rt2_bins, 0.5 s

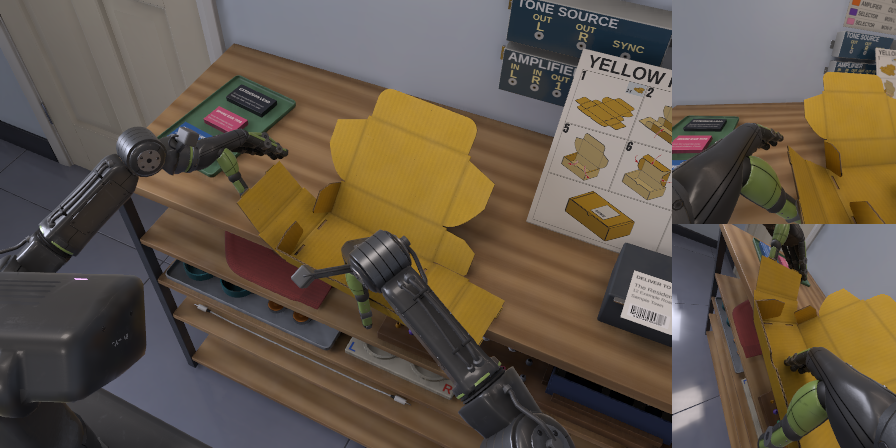R 491 -42 800, -3 -4 -100, 78 62 -5, 96, tips 15 -12 123, 21 105 125, 4 104 126, -13 107 122, -28 104 102. L 606 200 852, 14 -67 -73, -99 -7 -12, 96, tips 16 11 123, 21 -106 124, 4 -106 125, -12 -107 122, -28 -104 102. Base. Camera -51 -345 1704, 55 34 -76, 47 -88 -6

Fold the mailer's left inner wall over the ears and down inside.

0 128 128 128 128 128 128 0 129 131 129 128 128 128 128 131 128 128 128 128 128 128 128 155 104 137 107 164 118 0 127 129 128 128 128 128 128 128 128 128 128 128 128 128 128 128 128 128
